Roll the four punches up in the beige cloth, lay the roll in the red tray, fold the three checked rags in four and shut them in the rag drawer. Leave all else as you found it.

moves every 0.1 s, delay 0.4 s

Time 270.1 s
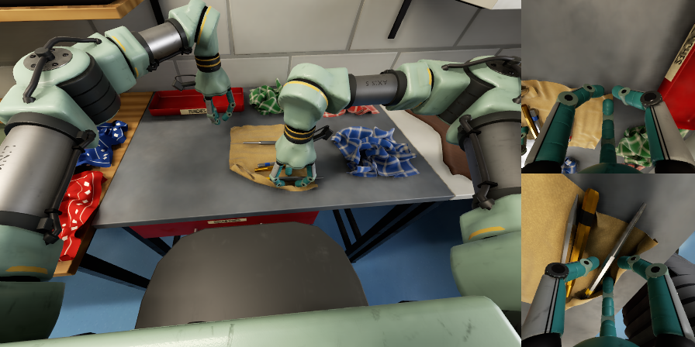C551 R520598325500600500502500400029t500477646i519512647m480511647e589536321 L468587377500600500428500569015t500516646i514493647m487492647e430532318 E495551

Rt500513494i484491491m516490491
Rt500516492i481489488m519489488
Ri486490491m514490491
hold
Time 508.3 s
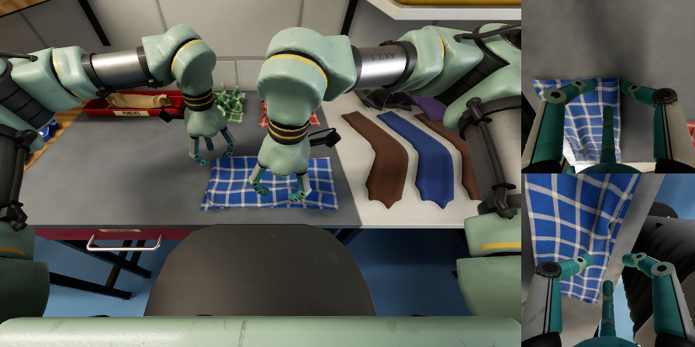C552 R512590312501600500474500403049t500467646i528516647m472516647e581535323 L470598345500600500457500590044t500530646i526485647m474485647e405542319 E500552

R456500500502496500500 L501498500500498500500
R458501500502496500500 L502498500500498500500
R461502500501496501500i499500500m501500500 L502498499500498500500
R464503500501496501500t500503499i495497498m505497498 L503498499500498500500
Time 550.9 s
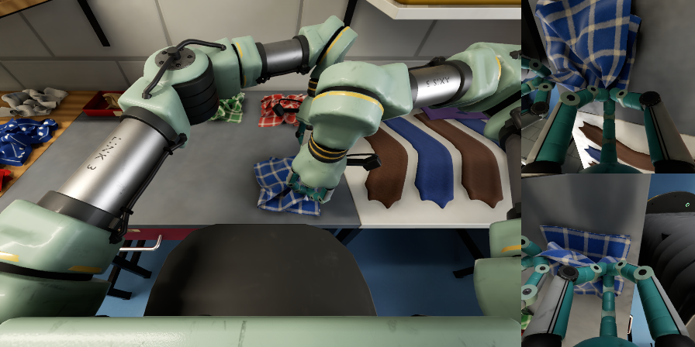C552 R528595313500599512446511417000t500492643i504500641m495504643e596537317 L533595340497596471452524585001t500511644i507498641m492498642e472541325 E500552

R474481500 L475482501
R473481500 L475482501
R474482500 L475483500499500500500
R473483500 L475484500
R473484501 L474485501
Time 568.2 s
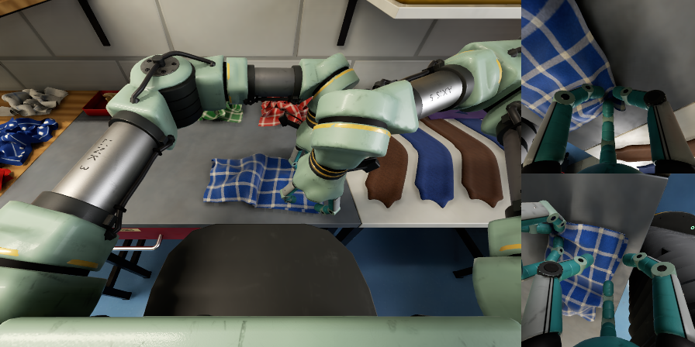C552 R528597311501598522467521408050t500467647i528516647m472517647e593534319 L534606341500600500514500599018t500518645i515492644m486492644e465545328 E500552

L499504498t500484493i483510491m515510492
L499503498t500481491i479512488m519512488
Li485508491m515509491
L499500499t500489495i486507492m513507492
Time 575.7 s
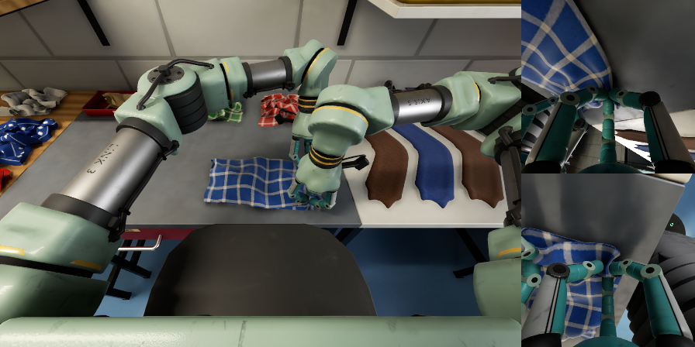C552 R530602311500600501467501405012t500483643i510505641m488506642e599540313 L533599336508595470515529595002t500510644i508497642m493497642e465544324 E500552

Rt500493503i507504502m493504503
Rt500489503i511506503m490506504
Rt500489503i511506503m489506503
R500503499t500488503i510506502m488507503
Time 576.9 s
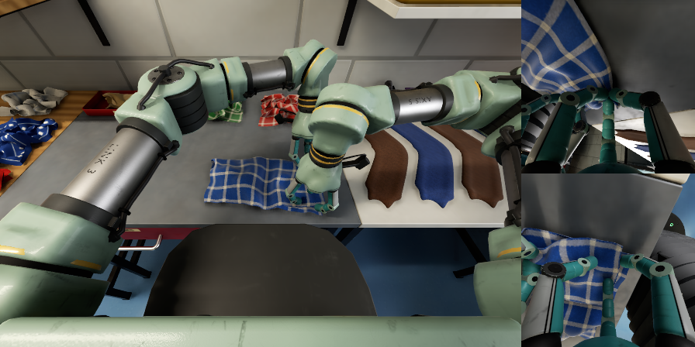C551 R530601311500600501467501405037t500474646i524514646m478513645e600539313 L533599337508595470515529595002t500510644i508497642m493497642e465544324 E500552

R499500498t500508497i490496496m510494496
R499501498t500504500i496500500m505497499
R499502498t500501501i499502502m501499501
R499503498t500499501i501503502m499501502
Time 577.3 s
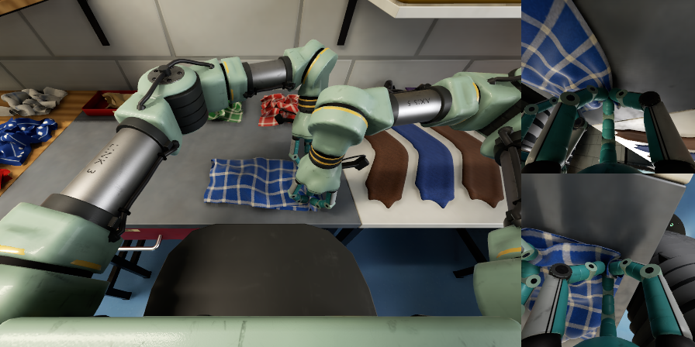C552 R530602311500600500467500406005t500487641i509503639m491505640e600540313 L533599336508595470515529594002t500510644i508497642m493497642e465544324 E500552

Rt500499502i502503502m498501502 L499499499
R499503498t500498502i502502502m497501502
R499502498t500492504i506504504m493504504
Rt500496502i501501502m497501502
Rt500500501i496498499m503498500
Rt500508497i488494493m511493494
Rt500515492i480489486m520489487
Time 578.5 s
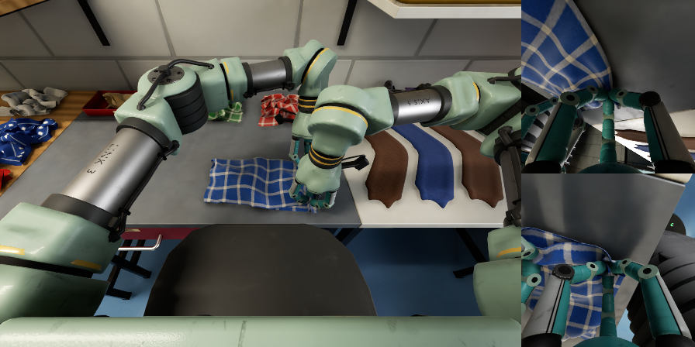C552 R530602311500600501467501406005t500488643i509503642m492505642e599540313 L533599337508595470515529594002t500510644i508497642m493497642e465544324 E500552

R500503498
hold
R500502498
hold
hold
R500503498
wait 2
R499501498 L499498499
R499495498500500500500 L498494499501500500500
R498488498 L498490499
R497483498501500500500 L497487499
R497481498 L497486498501500500500
R497481499502500500500 L496486498502500500500
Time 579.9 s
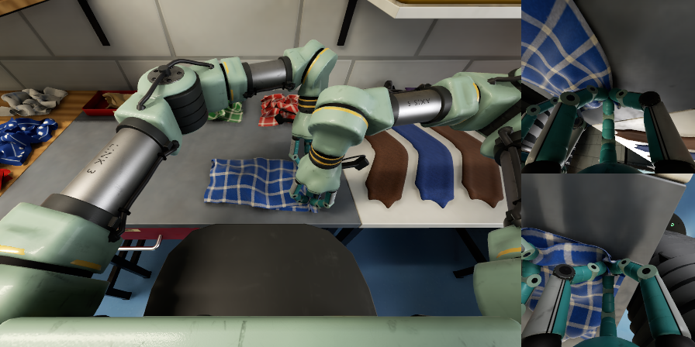C552 R530602311500600501467501406004t500489642i509503642m492505642e600540313 L533599336508595470515529595002t500510644i508497642m493497642e465543324 E500552

R497482499 L496486499
R497482499502500500500 L496486499
R497482499 L497486499501500500500
R497483499502500499500i475488480 L497486499
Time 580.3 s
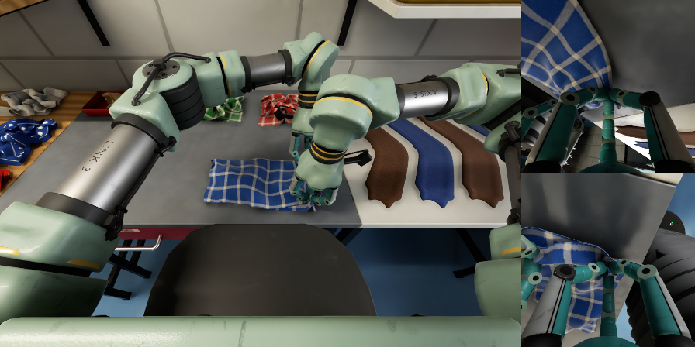C552 R529596310500600502467502406003t500489643i509503642m492505642e599536313 L532595336508595471515527595002t500510644i508497642m493497642e463540324 E500552

R497484499 L497486498502501500500
R497488499
L498494498
hold
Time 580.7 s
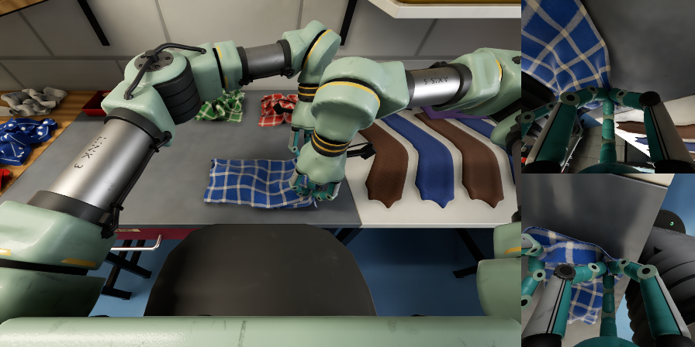C552 R529591310500600504467503406003t500489643i509503642m492505642e598532312 L531591336508596473515526595002t500510644i508497642m493497642e463537323 E500552

R499498499 L499498499
hold
hold
hold
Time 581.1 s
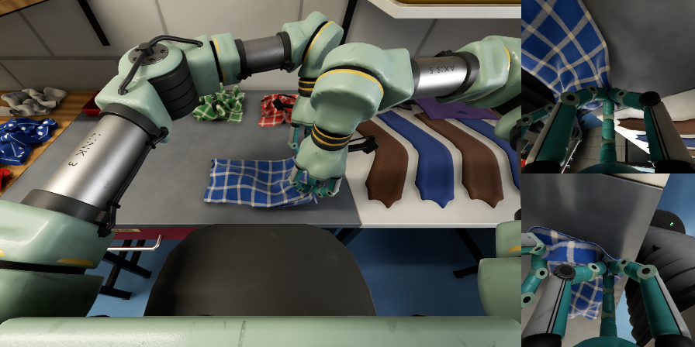C552 R528588310501600504467504406003t500489643i509503642m492505642e597530313 L531589336508596474516525596002t500510644i508497642m493497642e462536323 E500552

hold
hold
hold
hold
hold
hold
hold
hold
hold
hold
Lm525513480
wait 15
R498488500502497500500 L494488500502496502500
R497477501504493500500 L489477502503492503500
R496469502506490500500 L485468503505489505500
R496467503506488500500 L484466503505488505500
R497468503506487500500 L484467503505488504500
R498468504506487500500 L485468503505487504500
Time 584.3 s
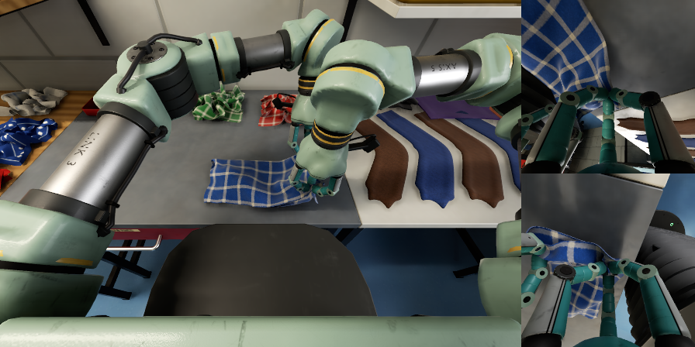C552 R528586311500600506470506405003t500489643i509503642m492505642e597528312 L530586337507597475512524596002t500510644i508497642m493497642e461533323 E500552

R498470505507487499500 L486470502504487503500
R499471505507487499500 L486471502504487503500
R499473505507486499500 L487473502504486501500
R500474505507485499500 L487474502504485501500
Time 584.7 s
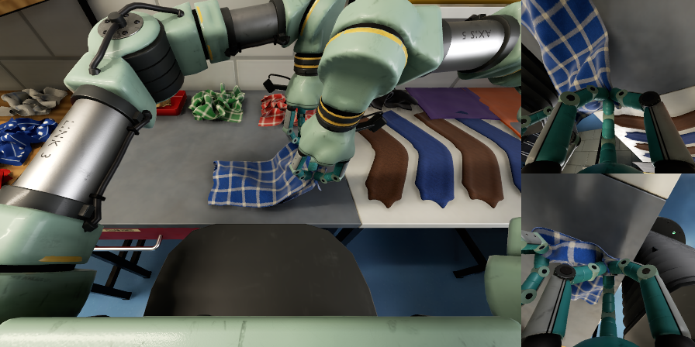C552 R527575312499599513483513402003t500489642i509503642m492505642e597520309 L525575339505598482498518598002t500510644i508497642m493497642e458525322 E500552

R501476506507485498500 L487475501505484500500
R502477507507484498500 L488476501506484499500
R503477507508484498500 L488477501507484498500
R504478508508483498500 L488478501507483497500
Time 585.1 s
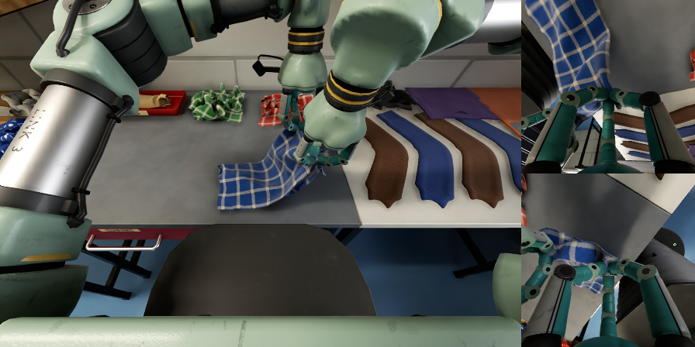C552 R527567315497598520499520402003t500489642i509503642m493505642e598514306 L521567340505599487482514597002t500510644i508497642m493497642e454519320 E500552

R504478508508483497500 L488478500507483497500e482495499
R504479509508483497500 L489479500508483497500
R504479509508483497500t500519488 L489480500508483496500
R504480510508483497500 L490480500508483496500
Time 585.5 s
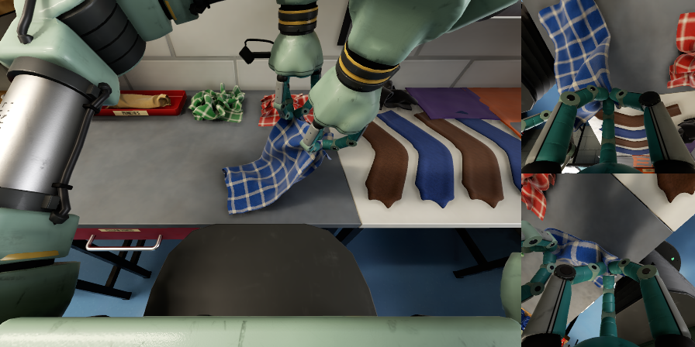C552 R528559317495596528517528406003t500489642i509503642m493505642e601509302 L517559341509600496464507593002t500510644i508498642m493497642e448515319 E500552

R504480510508483496500 L491479501508483495500
R504480510508483495500 L492479500508483495500
R503479510507483495500 L493479500508484495500
R503479511507484495500 L493480500508484495500
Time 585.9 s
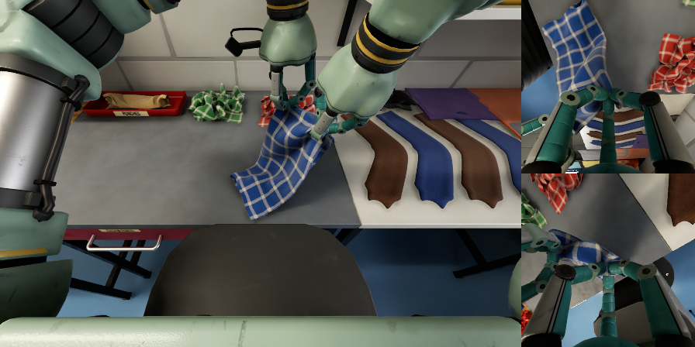C552 R531558325492593535535535413003t500490642i509503642m493505642e604512301 L515559345513599506448501585002t500510644i508498642m493497642e443519323 E500552

R503479511507485495500 L494480500507485495500
R503479511507485494500m525485479 L494479500507485495500
R502479512507485494500i475487480 L495479500507485494500
R501479512506485493500 L495479500507485494500
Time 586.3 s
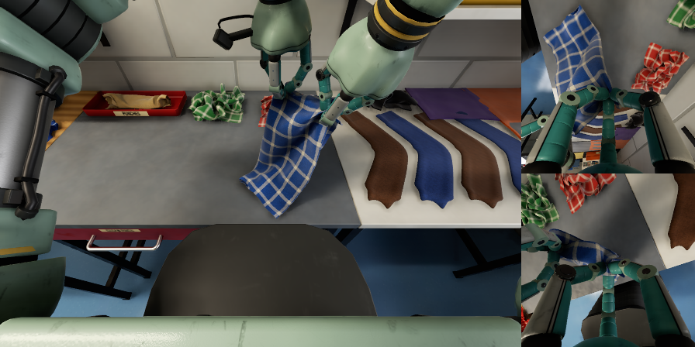C552 R532552329490591541553539425003t500490642i509503642m493505642e607509298 L513552346516597518433497574002t500510644i508498642m493497642e438516321 E500552

R502479513506485493500 L495479500507485494500
R502479513507485493500 L495479500507485494500
R502479514507484494500 L496479500507485493500
R502479514507484494500 L497480499507484493500
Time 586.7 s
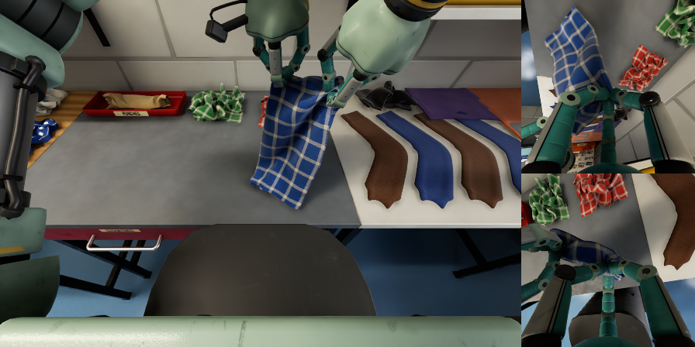C552 R533546333488588545567541438003t500490643i508503642m493505642e608507295 L512546347518594528421497561002t500510644i508498642m493497642e436513320 E500552

R502479514507484493500 L497480499507484492500
R502479515507485493500 L497480499507484492500
R502480515507485492500 L497480499507485492500
R501480516507485492500 L497480500507485492500
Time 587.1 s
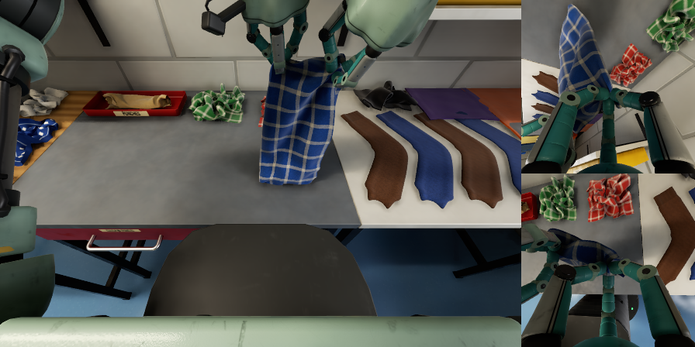C552 R534539338486586549580539454003t500490643i508503642m493505642e608505293 L510539348519590539411499546002t500510644i508498642m493497642e434510318 E500552

R501480516508484492500 L498480499506485492500
R501481515507485492500 L498481499506485492500
R501486511505489494500 L499486499505489494500
L499492499
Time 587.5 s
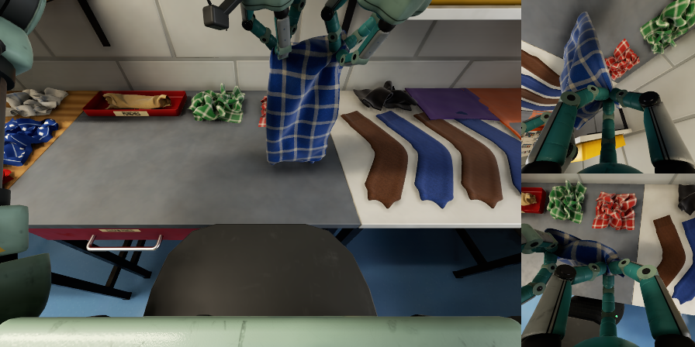C552 R535533343485583553590534472003t500490643i509503642m493505642e608503292 L510533348519585549405504530001t500510644i508498642m493497642e433507316 E500552

hold
R499498499501500500500
hold
hold
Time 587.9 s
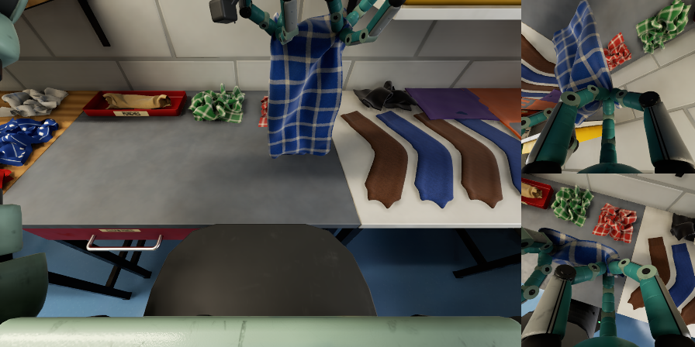C552 R536528348483581556595529486003t500490643i508503642m493505642e607502291 L510528348518581556402510517001t500510644i508498642m493497642e433505315 E500552

hold
hold
hold
hold
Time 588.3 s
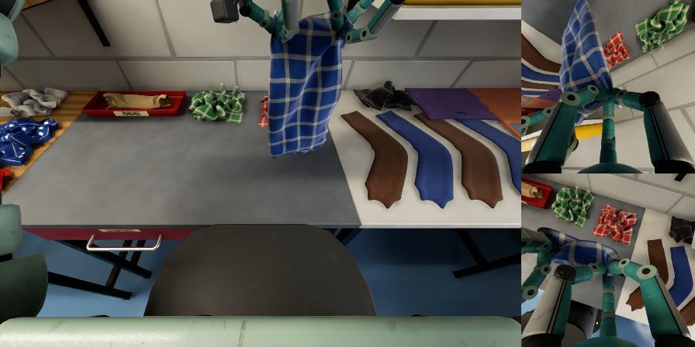C552 R536528348483581557595529487003t500490643i508503642m493505642e608502291 L510528348518581556402510517001t500510644i508498642m493497642e433505314 E500552

hold
hold
hold
hold
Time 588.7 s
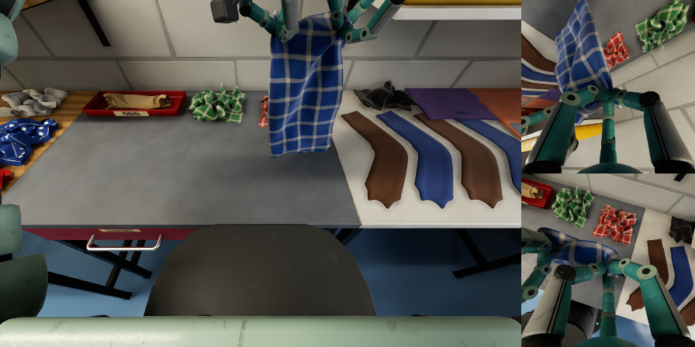C552 R536528348483581557595529487003t500490643i508503642m493505643e608502291 L509528348518581556402510517001t500510644i508498642m493497642e433505315 E500552

hold
hold
hold
hold
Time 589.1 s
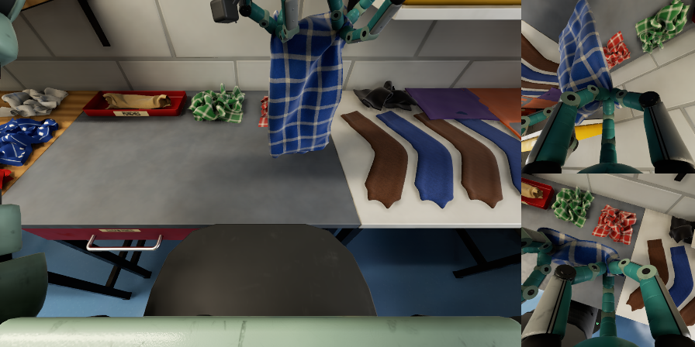C552 R536528348483581557595529487003t500490643i508503642m493505643e608502291 L509528348518581556402510517001t500510644i508498642m493497642e433505315 E500552

hold
hold
hold
hold
hold
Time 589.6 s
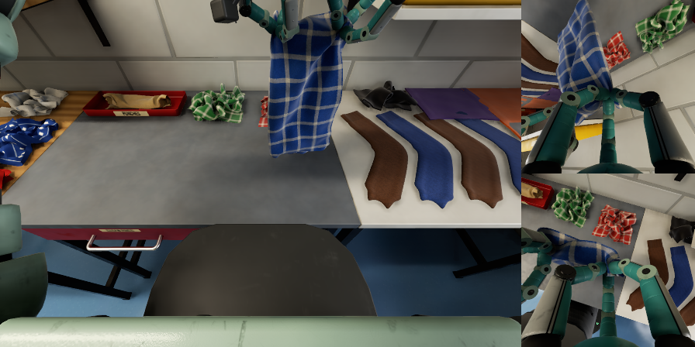C552 R536528348483581557595529487003t500490643i508503642m493505643e608502291 L509528348518581556402510517001t500510644i508498642m493497642e433505315 E500552

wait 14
R495500512 L495500512
R491501524 L491501524
R488504530 L489504530
R489506526500499499500 L489507526
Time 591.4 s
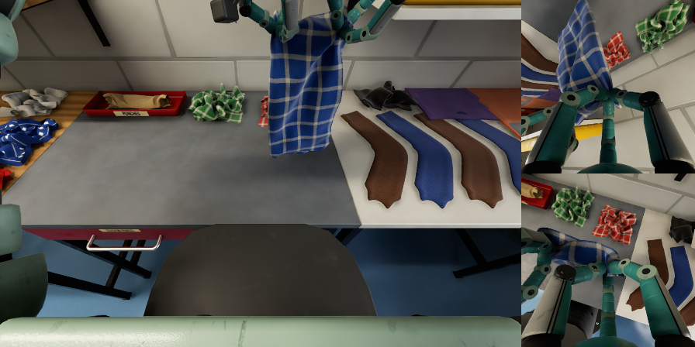C552 R536528348483581557595529487003t500490643i508503642m492505643e608502291 L510528348518581556402510517001t500510644i508498642m493497642e433505315 E500552

R492508514 L492509514499500500500
R496511502500500499500 L496511502499500500500
R498516491498500500500 L498516491497500500500
R500520484495500500500 L499521484495500500500
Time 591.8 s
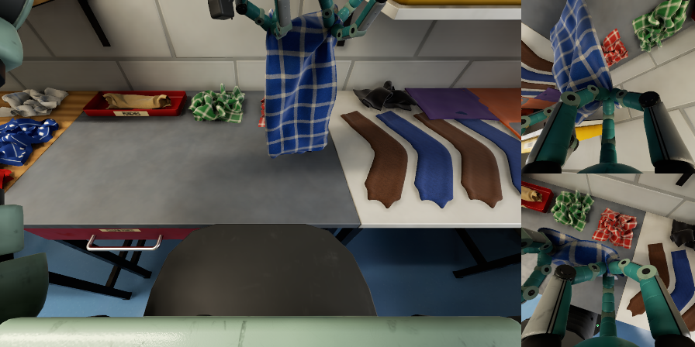C552 R533529356483581556595529487003t500490643i508503642m492505643e603503296 L507529357518581556402510517001t500510644i508498642m493497642e432508316 E500552

R500523481493500500500 L499523480493500500500
R500524479493500500500 L499524479493500500500
R499522478493500500500 L499523478493500500500
R499521478493500500500 L499521478493500500500
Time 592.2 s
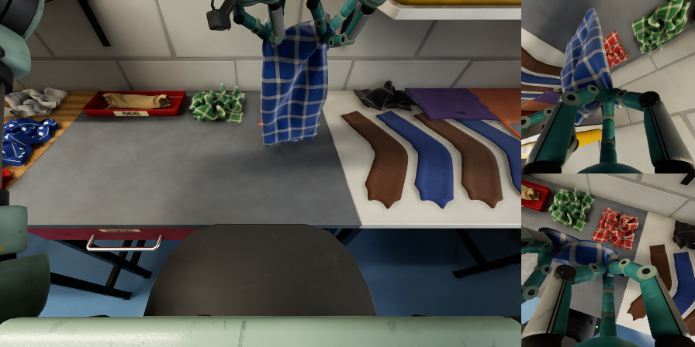C552 R532534355484582555595528486003t500490643i508503642m492505643e604505297 L506534356518582554402511517001t500510644i508498642m493497642e430511317 E500552

R499520478492500500500i475487480 L499519478492500500500
R499519478492500500500 L499519478492500500500
R499518478492500500500 L500518478492500500500
R499518477492500500500 L500518477492500500500
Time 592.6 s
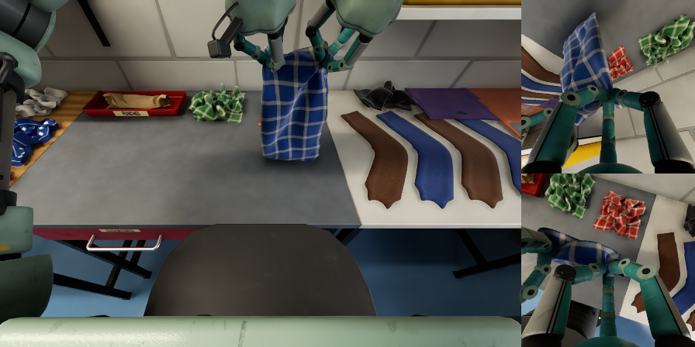C552 R532542349483586548595527484003t500490643i508503642m492505643e606508297 L506543349518586547402512516001t500510644i508498642m493497642e429514319 E500552

R499518476492500500500 L500518477491500500500
R500518476492500500500 L499518476491500500500
R500517476491500500500 L499518476491500500500
R499517477491500500500 L499517476492500500500
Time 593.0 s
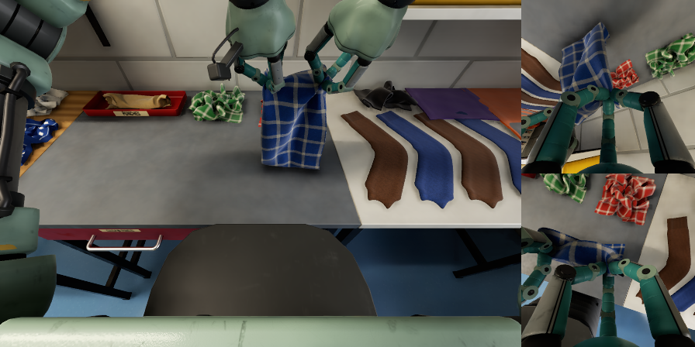C552 R532549342483590540595526482003t500490643i508503642m492505643e607510298 L506549342518590539402513515001t500510644i508498642m493497642e429518321 E500552

R499517477491500500500 L499517476492500500500
R499517477492500500500 L499517477492500500500
R499517476492500500500 L499517477491500500500
R499517476492500500500 L499517476491500500500
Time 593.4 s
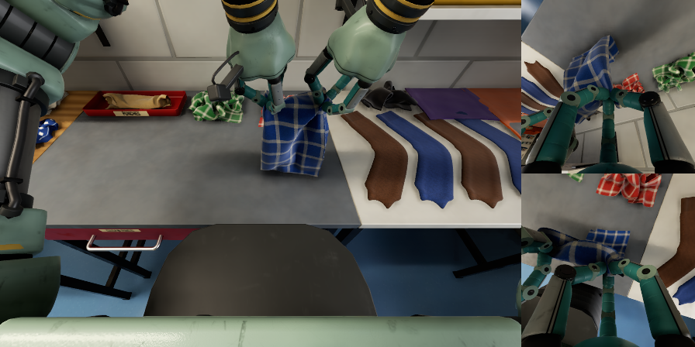C552 R532555334483593531595524479003t500490643i508503642m492505643e608512299 L506556334518594530402514513001t500510644i508498642m493497642e429522323 E500552

R499517476491500500500 L499517476491500500500
R499516476491500500500 L499517476491500500500e504522507
R499516476491499500500 L499516476491500500500e505523507
R499516476491499500500 L499516476492500500500
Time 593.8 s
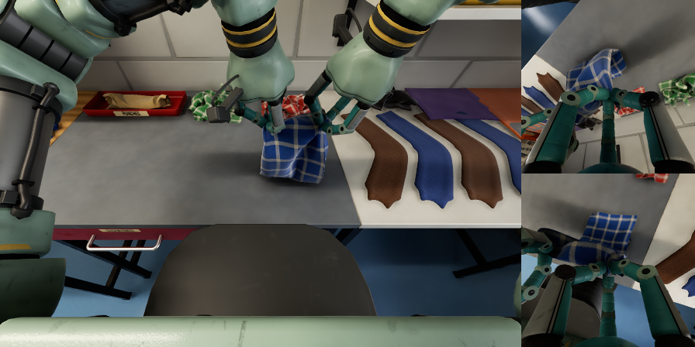C552 R532562326483596523595522477003t500490643i508503642m492505643e609515300 L506562327518596521402515512001t500510644i508498642m493497642e430527324 E500552

R499516476491500500500e502508503 L499516476492500500500
R499516475491500500500 L499516475491500500500
R499516475492500500500 L499516475491500500500
R499515476492500500500 L499515476491500500500
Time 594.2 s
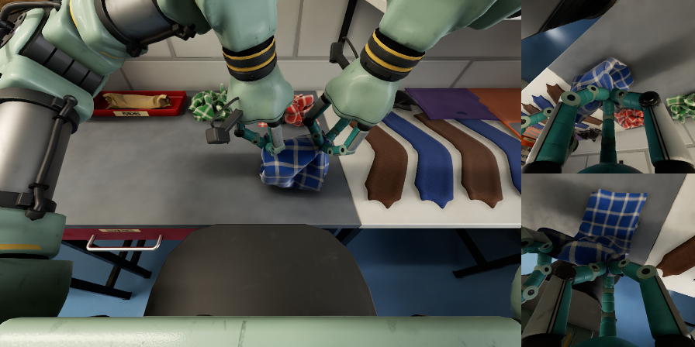C552 R532567318483598513595520475003t500490643i508503642m492505643e610519301 L506567319517598512402516510002t500510644i508498642m493497642e432534327 E500552

R499510483494500500500 L499510483
L499505490
hold
R499499498
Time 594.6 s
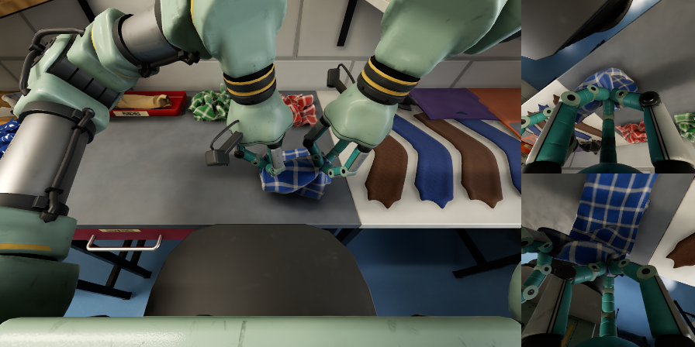C552 R531573310483598504595518473003t500490643i508503642m492505643e611521302 L505573311517598502402517508002t500510644i508498642m493497642e433541328 E500552

hold
hold
hold
hold
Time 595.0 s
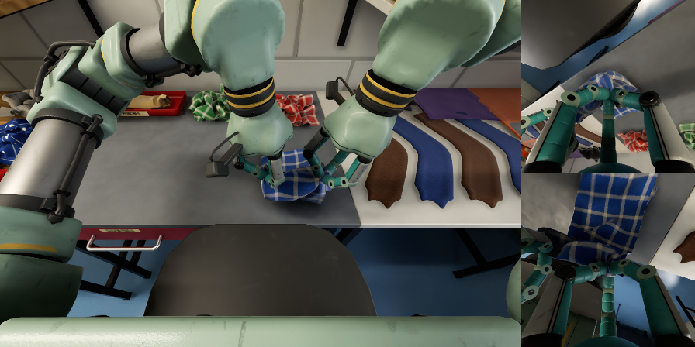C552 R531575308483598500595517473003t500490643i508503642m492505643e611522302 L505575308517598500402517508002t500510644i508498642m493497642e434543329 E500552

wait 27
R501501507 L501500507
R503503516500499500500 L503502515
R504505522 L504505522500499500500
R504506524 L504506523
R503507523500499500500 L503508522500498500500
R502509522500498500500 L502509521
R501511521 L501511519
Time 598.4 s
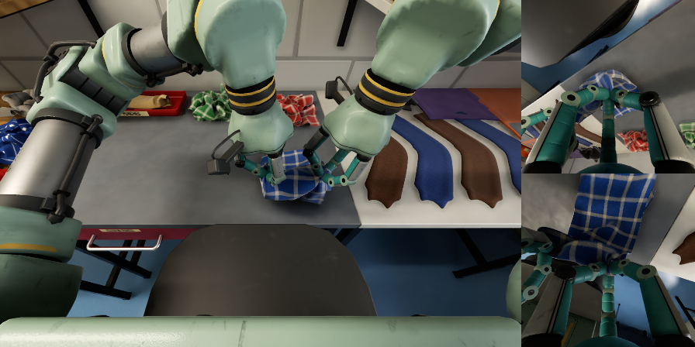C552 R532575311483598500595517473003t500490643i508503642m492505643e611524303 L506575311517599500402517508002t500510644i508498642m493497642e433543329 E500552

R500514520501498500500 L500513519501498499500
R500516519 L500516518
R500518518501498500500 L500518517
R500519518 L500519516500499500500
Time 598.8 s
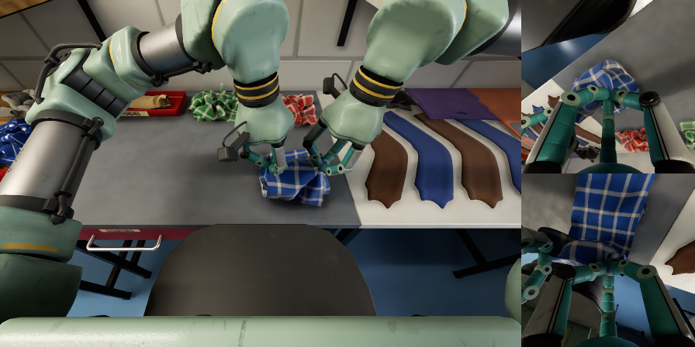C552 R533578319482598499595517475003t500490643i508503642m492505643e611526304 L507578319517599499402517506002t500510644i508498642m493497642e432544329 E500552

R500519518 L500519516500498500500
R500519517500499500500 L500520516
R500518518 L500519516
R500518518500499500500 L500518517501499500500
